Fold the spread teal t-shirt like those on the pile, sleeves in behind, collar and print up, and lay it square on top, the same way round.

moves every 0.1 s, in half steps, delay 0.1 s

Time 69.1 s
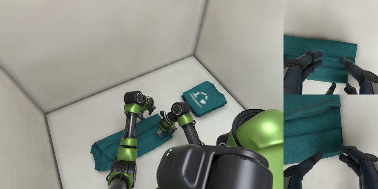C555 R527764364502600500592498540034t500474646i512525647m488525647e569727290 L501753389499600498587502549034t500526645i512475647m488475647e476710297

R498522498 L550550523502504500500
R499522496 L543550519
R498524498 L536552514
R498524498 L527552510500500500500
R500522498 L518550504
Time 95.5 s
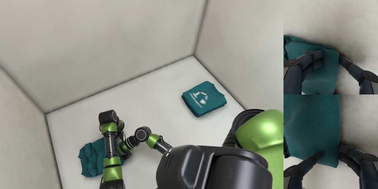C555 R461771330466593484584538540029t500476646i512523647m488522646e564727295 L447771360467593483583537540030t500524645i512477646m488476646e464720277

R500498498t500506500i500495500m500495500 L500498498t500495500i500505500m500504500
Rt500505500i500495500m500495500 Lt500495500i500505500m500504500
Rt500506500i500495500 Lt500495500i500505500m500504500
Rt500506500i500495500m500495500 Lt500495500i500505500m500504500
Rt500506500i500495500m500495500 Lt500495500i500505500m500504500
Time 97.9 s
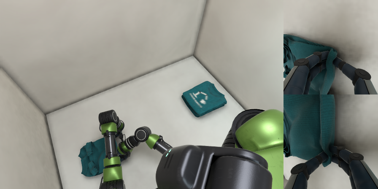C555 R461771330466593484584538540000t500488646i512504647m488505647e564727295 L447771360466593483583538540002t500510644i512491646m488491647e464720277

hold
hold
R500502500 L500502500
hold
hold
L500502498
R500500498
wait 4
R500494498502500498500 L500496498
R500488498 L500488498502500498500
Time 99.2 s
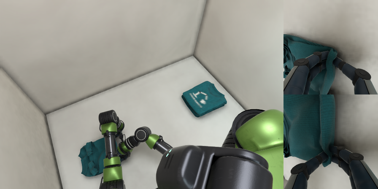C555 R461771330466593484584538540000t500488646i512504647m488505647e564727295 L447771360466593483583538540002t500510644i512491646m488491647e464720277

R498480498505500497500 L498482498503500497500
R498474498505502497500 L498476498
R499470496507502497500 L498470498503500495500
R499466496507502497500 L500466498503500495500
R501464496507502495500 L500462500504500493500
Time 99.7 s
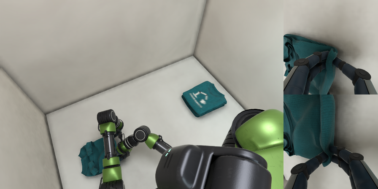C555 R460766330468594488585534540000t500488646i512504647m488505647e564727295 L447766360469594485585534541002t500510644i512491646m488491647e464720277

R500460498509502496500 L500460500504500493500
R500458498509502494500 L500458500504500491500
R500456498509502494500 L500456498504500491500
R502454498512502492500 L502454500504500489500
R504452499512502490500t500535478 L502452500504500489500
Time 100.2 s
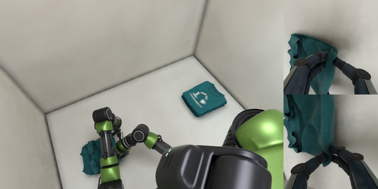C555 R460759330471596494587529541000t500488646i512504647m488505647e563727295 L447758360474596488586528542002t500510644i512491646m488491647e462720277

R506452499514502491500 L504450501507500487500
R508450500514502491500 L506450501507500487500
R510450500514502491500 L508452502507500485500
R510452502513502488500 L510452502507500487500
R512454502513500488500 L510454502505500487500
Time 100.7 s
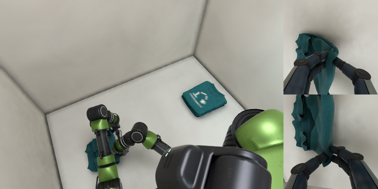C555 R462749331478597503589519542000t500488646i512504647m488505647e561726296 L448749361483598492589519543002t500510644i512491646m488492647e461720279

R512456502512500490500 L511456504505500487500
R516456503512500490500 L513456505505500487500
R518458504512500490500 L515458507506500489500
R519460506510500490500 L517460508506500489500
R519464506510500492500 L519464508506500489500
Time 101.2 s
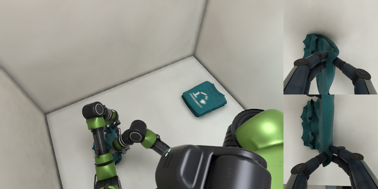C555 R465741332484598511590510543000t500488646i512504647m488505647e558726297 L450741363491600496590510543002t500510644i512491646m488492647e460719281

R521466508510500492500 L521466508504500491500
R521468507508500493500 L521468508504500491500
R521472507508502493500 L521470508504500493500
R519474506506502493500 L519474506504500493500
R517478506505500495500 L517478506504500493500
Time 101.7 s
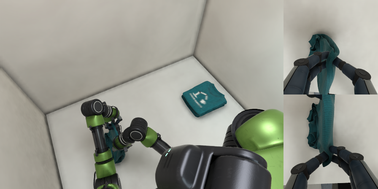C555 R469735334489598517590503543000t500488646i512504647m488505647e556726298 L455734365497600499590503543002t500510644i512491646m488492647e459718283

R513482505505500495500 L515482505
R510488502
hold
L502496498500500498500
R502498498 L502498498
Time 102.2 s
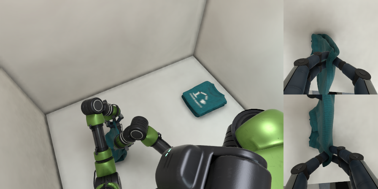C555 R470733335491598518590500543000t500488646i512504647m488505647e555726299 L456733365499600500590501543002t500510644i512491646m488492647e459717284

hold
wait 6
R500494498 L500494498
R502486498e500486500 L500484498e500486500
R500470498e500470500 L500470498e500470500
R502454498e502454500 L500452500e500452500
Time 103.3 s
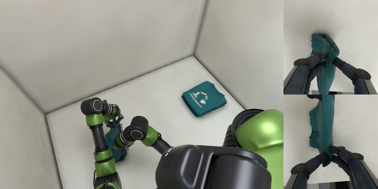C555 R470732335491598518590500543000t500488646i512504647m488505647e555724299 L456732365500600500590500543002t500510644i512491646m488492647e459716284

R503438497e498444502 L502438498e499444504
R503432497e495442503 L502432498e499440506
R500430498e493442503 L502430498e499440506
R500436498e495442503 L502434500e499440504
R500438498e498442502 L500438500e500442502
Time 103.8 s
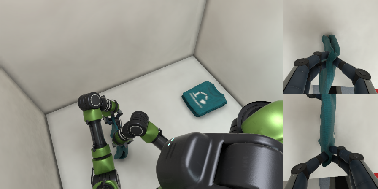C555 R470719335491598518590500543000t500488646i512504647m488505647e554713299 L456719365500600500590500543002t500510644i512491646m488492647e459704284

R500442498e500442500 L500442498e500442502
R502442498e500442500 L500442498e500442500
R502444498e502442500 L502444498e500442500
R502444498e502442500 L502442498e500442500
R500442498e500442500 L502442498e500442500
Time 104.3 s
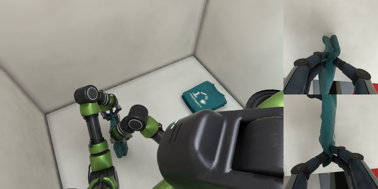C555 R471708335491598518590500543000t500488646i512504647m488505647e555702299 L456708365500600500590500543002t500510644i512491646m488492647e459693284

R500440498e500442500 L500440498e500442500
R500442498e500442500 L500442498e500442500
R502452498e507444497 L500452498e501444496
R502466498e507456497 L502466498e501458496
hold
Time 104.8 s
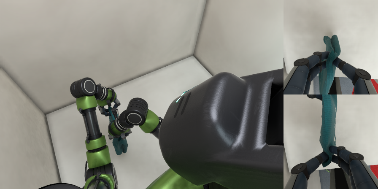C555 R470698335491598518590500543000t500488646i512504647m488505647e555690299 L456698365500600500590500543002t500510644i512491646m488492647e459682284

hold
hold
hold
hold
R501498496
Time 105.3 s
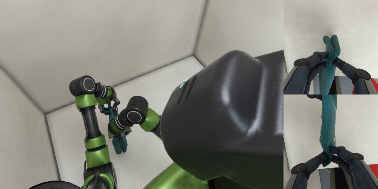C555 R470697335491598518590500543000t500488646i512504647m488505647e555689299 L456697365500600500590500543002t500510644i512491646m488492647e459681284

hold
hold
L500498498
hold
hold
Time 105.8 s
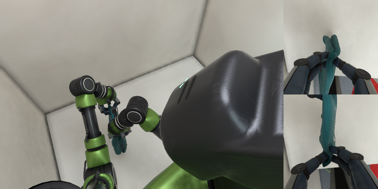C555 R470697335491598518590500543000t500488646i512504647m488505647e555689299 L456697365500600500590500543002t500510644i512491646m488492647e459681284

hold
hold
hold
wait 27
B500499500
B501494500
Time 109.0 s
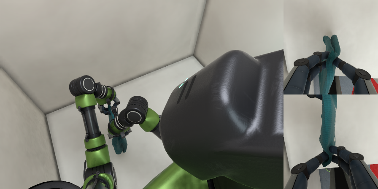C555 R470697335491598518590500543000t500488645i512504647m488505647e556689299 L456696365500600500590500543002t500510644i512491646m488492647e459681284

B502485500
B503473500
B504463500
B506453500
B507445499
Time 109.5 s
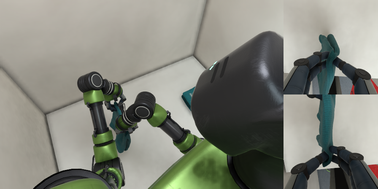C555 R485697344491598518590500543000t500488645i512504647m488505647e568689306 L471696375500600500590500543002t500510644i512491646m488492647e471681292

B508439499
B508435500
B508432500
B508430500
B508431499
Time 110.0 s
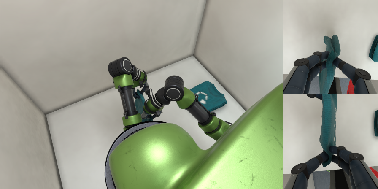C555 R511697361491598518590500543000t500488645i512504647m488505647e596689325 L496697392500600500590500543002t500510644i512491646m488492647e500681310

B508434499
B507438499
B507444500
B506452500
B505461500
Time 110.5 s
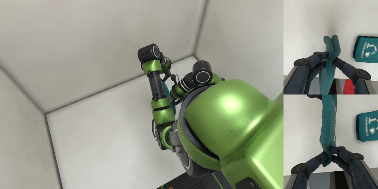C555 R538697378491598518590501543000t500488645i512504647m488505647e622689341 L523696409500600499590501543002t500510644i512491646m488492647e525681327

B503470500
B502481500
B501492500
hold
hold
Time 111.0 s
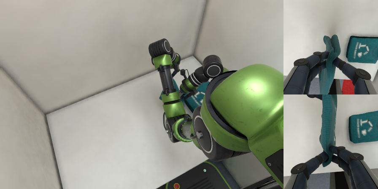C555 R545696383491598518590500543000t500488645i512504647m488505647e629689346 L531696413500600500590500543002t500510644i512491646m488492647e533681331

hold
hold
hold
hold
hold
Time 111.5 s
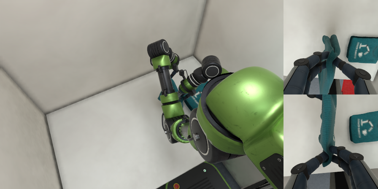C555 R544697383491598518590500543000t500488645i512504647m488505647e629689346 L530696413500600500590500543002t500510644i512491646m488492647e533681331

hold
hold
hold
hold
hold
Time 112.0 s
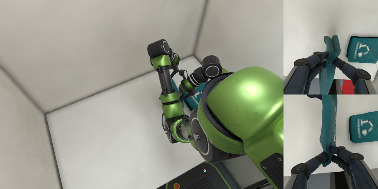C555 R544697382491598518590500543000t500488645i512504647m488505647e629689346 L530696413500600500590500543002t500510644i512491646m488492647e533681331

hold
hold
hold
hold
hold
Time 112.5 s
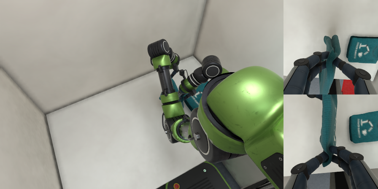C555 R544697382491598518590500543000t500488645i512504647m488505647e629689346 L530696413500600500590500543002t500510644i512491646m488492647e533681331

hold
hold
hold
hold
hold
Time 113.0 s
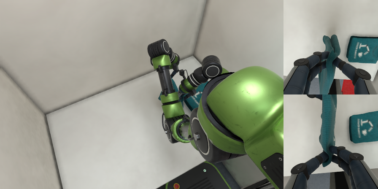C555 R544697382491598518590500543000t500488645i512504647m488505647e629689346 L530696413500600500590500543002t500510644i512491646m488492647e533681331

hold
hold
hold
hold
hold
